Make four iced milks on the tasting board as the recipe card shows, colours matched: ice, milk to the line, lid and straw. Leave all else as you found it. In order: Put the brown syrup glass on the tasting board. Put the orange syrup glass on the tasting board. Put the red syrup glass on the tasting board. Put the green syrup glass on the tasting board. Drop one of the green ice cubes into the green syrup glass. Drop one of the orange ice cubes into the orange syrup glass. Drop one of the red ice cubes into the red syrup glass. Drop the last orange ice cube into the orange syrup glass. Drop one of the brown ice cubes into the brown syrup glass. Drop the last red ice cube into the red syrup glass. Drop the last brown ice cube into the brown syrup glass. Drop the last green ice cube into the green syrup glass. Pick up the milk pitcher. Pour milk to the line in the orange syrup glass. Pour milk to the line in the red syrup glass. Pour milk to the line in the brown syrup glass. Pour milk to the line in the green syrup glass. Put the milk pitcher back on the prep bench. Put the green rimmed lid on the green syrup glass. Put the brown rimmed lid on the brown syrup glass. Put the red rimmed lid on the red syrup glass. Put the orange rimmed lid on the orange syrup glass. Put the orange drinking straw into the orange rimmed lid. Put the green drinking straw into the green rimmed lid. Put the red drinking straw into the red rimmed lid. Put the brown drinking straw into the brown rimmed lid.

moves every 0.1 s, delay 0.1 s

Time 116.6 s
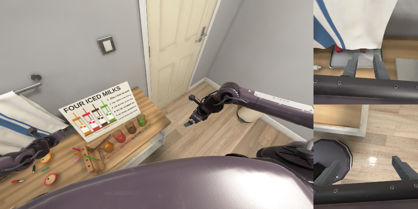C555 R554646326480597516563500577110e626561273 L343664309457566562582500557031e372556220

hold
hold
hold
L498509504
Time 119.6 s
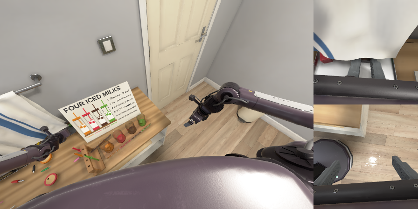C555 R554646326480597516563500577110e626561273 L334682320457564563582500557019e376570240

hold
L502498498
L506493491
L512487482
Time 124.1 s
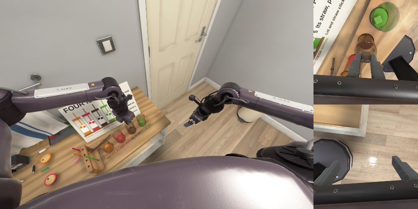C555 R554647326480597516563500577110e626561272 L457649320500600500590500457019e399553282

L499522498
L499521499
L499520498
L499516499501500500504
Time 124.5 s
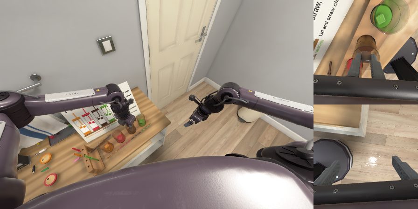C555 R554647326480597516563500577110e626561272 L457658319500600499590500457019e401558283

L499509499
hold
hold
hold
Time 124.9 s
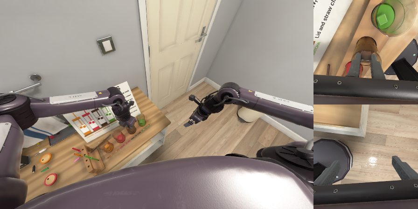C555 R554647326480597516563500577110e626560272 L457662319499600500590500457023e401560283

hold
hold
hold
hold
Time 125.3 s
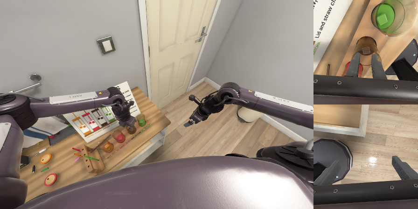C555 R554647326480597516563500577110e626561272 L457662319499600500590500457023e401560283

hold
hold
L499487498e499490501
L498475498
L492468498501498500500
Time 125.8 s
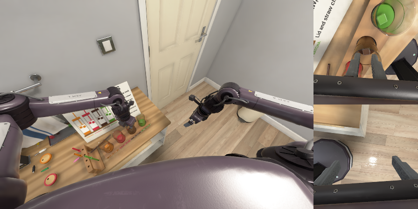C555 R554647326480597516563500577110e626561272 L457660319499600500590501457023e401558283

L483467496503495500500
L468474495507492501500
L454484493509489502504
L448489491510486502500
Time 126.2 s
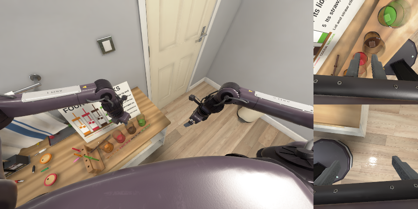C555 R554647326480597516563500577110e626560272 L449647318498600506593504464023e392552276

L446489491511486502500e467492454
L446490492511486502500
L447492492511486502505
L447494491511486502500
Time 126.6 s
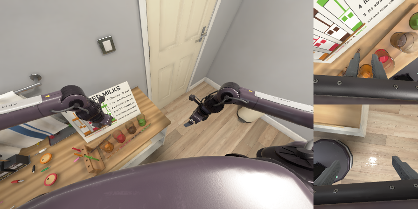C555 R554646326480597516563500577110e626560272 L426642315493598521598510485027e378549255

L446496491511486502497
L446497491511486502500
L446498491511486502500
L446498491511486502508
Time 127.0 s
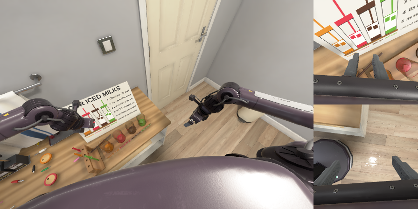C555 R554646326480597516563500577110e626561273 L403640311484593534599514509028e372550231

L446498491511486503500
L445499491511485503500
L446500491512486502500
L447505490512486502500
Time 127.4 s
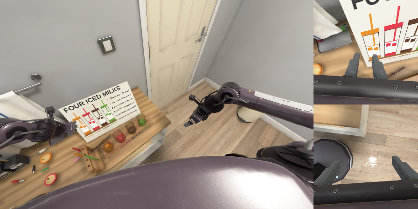C555 R554646326480597516563500577110e626561273 L378640308472585544593514533026e373551211

L449511490511486502500e505501483
L452519491510488502500
L455525492510489502500
L458531491509489502500
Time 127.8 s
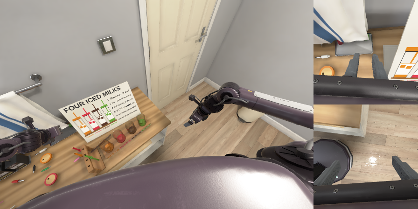C554 R554647327480597516563500577110e626561273 L355645304460576550584509553026e375551203

L460533493509489501500
L463533493508490501500
L466531493508491501500
L474524495507493501500e499513527
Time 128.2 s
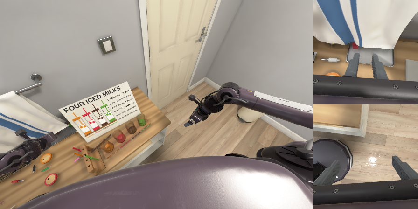C555 R554647326480597516563500577110e626561273 L337659300449569552574504567026e373552212

L483516497504495501500e500513518
L494509498e500508510
L500502499501499500500e500503505
Le500502502
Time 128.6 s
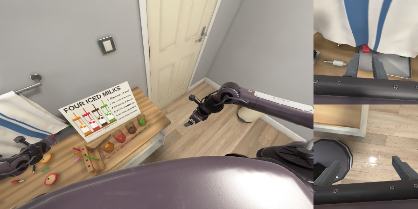C555 R554646326480597516563500577110e627561273 L328667298444565552568500573026e372557220

hold
hold
hold
hold
hold
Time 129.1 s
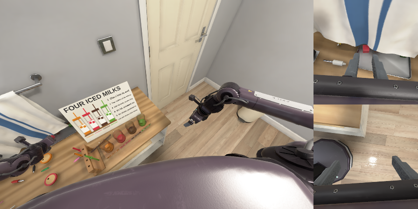C555 R554647326480597516563500577110e626561273 L328667298444564552568500573026e372557220

L502499500
hold
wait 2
L497506502500502500500
L493513505500503500500
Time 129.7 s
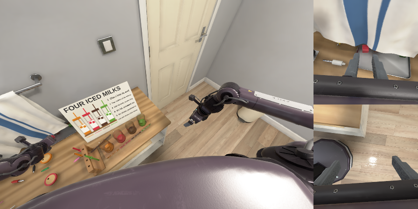C555 R554647326480597516563500577110e626561273 L328667298444565552568500573026e372557220

L492518507500504500500
L491519508500504500500
L491516508
L493513507500502500500
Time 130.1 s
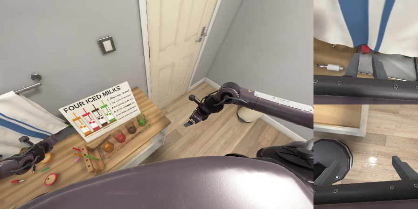C555 R554647326480597516563500577110e626561273 L324675302447565555572499569026e373562228

L494510507
L493508507
L494507506
L495506506
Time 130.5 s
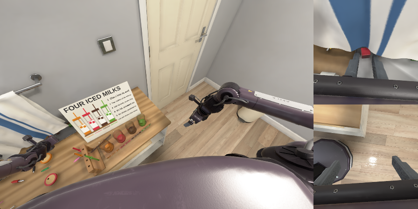C555 R554646326480597516563500577110e626561273 L321680305448565556573499568026e375568234

L497503503
hold
hold
L501498500500500501497
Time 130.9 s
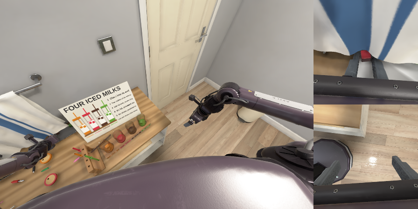C555 R554647326480597516563500577110e626561273 L319682307449565556573499568026e376570236

hold
L501499500
hold
hold
hold
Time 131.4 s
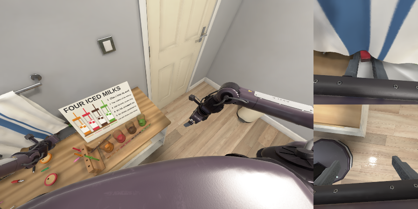C555 R554647326480597516563500577110e626561273 L319682307448564556573500568026e376570236

hold
L501499499500500500497
L501499499500500500497
hold
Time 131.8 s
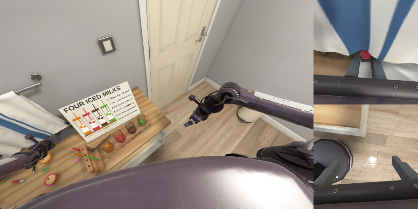C555 R554646326480597516563500577110e626561273 L319682307448564556573500568020e376570236

L500498499500500500497
hold
L501499499500500500497
L501499499
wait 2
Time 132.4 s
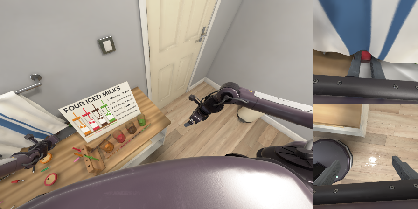C555 R554646326480597516563500577110e626561273 L319682307448565556573500568019e376570236

L508493492
L515487484
L521482479
L525480479499501500500
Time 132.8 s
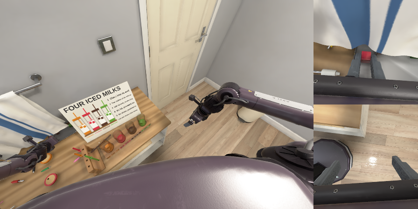C555 R554647326480597516563500577110e626561273 L323679302448565556573500568019e374567232

L531478485497504499500
L537476492494507498500
L542474498492509498500
L546473502491511498500
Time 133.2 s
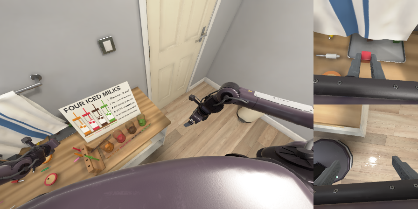C555 R554647326480597516563500577110e626561273 L338669297453569555578503563019e372557219

L548472504490512498500
L548472504489512498500
L547472503489512497500
L547473503489512497500
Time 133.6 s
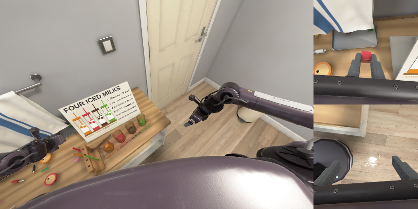C555 R554647327480597516563500577110e626561273 L358657299465579551588509547019e373550208

L547473503489512497500
L548475503489512497500
L550480503488512497500
L553485503487513497500
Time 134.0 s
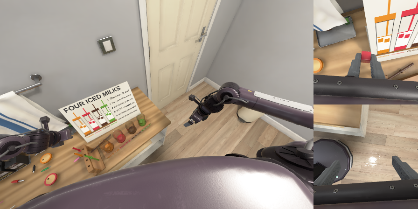C555 R554647327480597516563500577110e626561273 L379645301477587543595511529019e374548206

L554492503487514497500
L554499503487514498500e496510549
L555505502487513498500e499509557
L555507502487513497500e503506560
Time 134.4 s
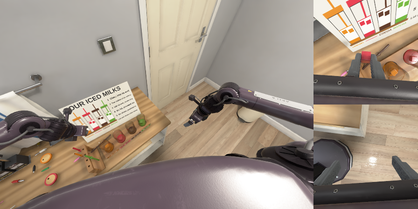C555 R554647327480597516563500577110e626561273 L403643302488595529599511506019e372552220

L554508502487514497500
L554507501487514497500
L553507501488513497500
L549506501489512497500e522503553
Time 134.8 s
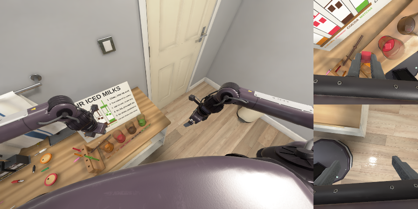C555 R554647326480597516563500577110e626561273 L426647303497599512599505484019e375555246

L538504500491509498500e522497544
L525502500494506499500e516497529
L512501499497503499500
hold
